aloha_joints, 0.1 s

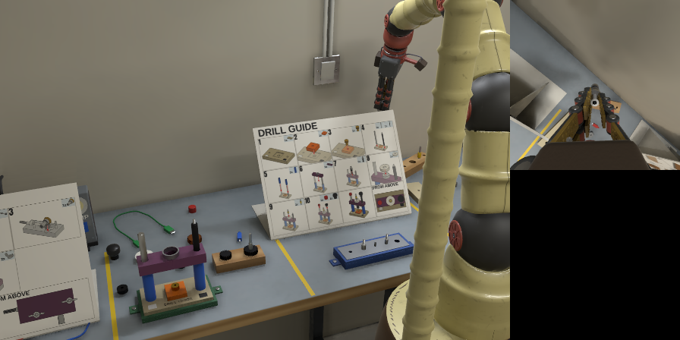R joints 21 15 22 74 0 48 -61, 710 -260 256, 33 -13 -94, 59 -75 31, 13. Torso joints 176. Base. Camera -503 656 765, 83 -33 -44, -39 -92 -3
[0.367, 0.259, 0.380, 1.297, 0.000, 0.843, -1.060, 0.10, 0.176, 0.000, 0.000, 0.000]

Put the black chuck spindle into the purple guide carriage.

[0.297, 0.168, 0.378, 1.358, 0.002, 0.859, -1.042, 0.05, 0.176, 0.000, 0.000, 0.000]
